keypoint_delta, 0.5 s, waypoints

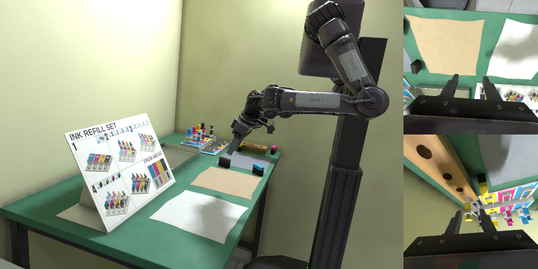R 277 393 1680, -55 71 45, -64 -1 -77, 40. L 147 328 1102, -31 94 14, -40 0 -92, 55. Base. Camera 499, 2 25 97, 100 -9 0

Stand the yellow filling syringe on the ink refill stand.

R477533530 L500500500 B500500500
